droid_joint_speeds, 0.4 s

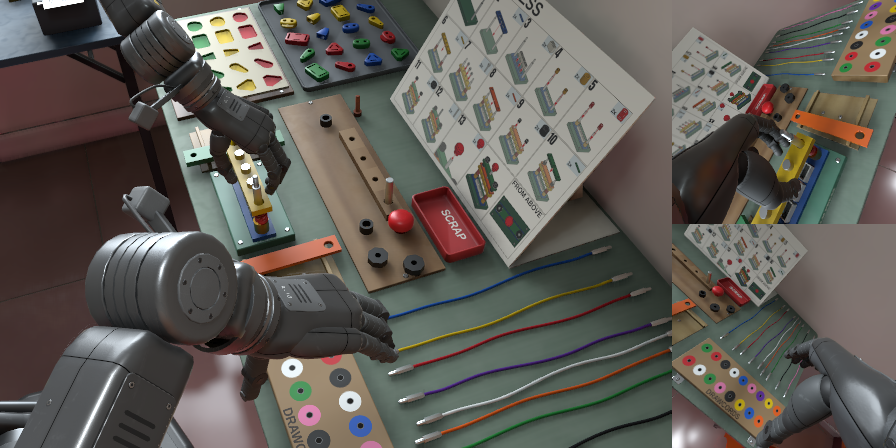R joints 126 73 -94 128 -96 74 -137, 438 -256 246, 0 0 -100, 97 25 0, 96, tips 15 -12 123, 21 106 124, 4 106 125, -13 107 122, -28 104 102. L joints 121 53 -122 130 56 -47 62, 447 142 96, 1 0 -100, -87 50 -1, 42, tips 15 -20 124, 23 -79 125, 6 -74 125, -10 -41 64, -22 -39 58. Torso joints 175. Camera 377 -574 784, 18 64 -74, 96 -28 -1

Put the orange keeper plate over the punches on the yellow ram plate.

[0.01, 0.00, 0.03, 0.00, 0.02, 0.02, 0.00, 0.00, 0.000, 0.000, 0.000, 0.000, 0.000, 0.000, 0.000, 0.000, 0.000, 0.000, 0.000, 0.000, 0.000, 0.000, 0.000, 0.31, 0.01, -0.03, 0.01, 0.39, 0.01, -0.21, 0.60, 0.000, 0.000, 0.000, 0.000, 0.005, 0.000, 0.000, 0.000, 0.000, 0.000, 0.001, 0.003, 0.001, 0.000, 0.005, -0.006]
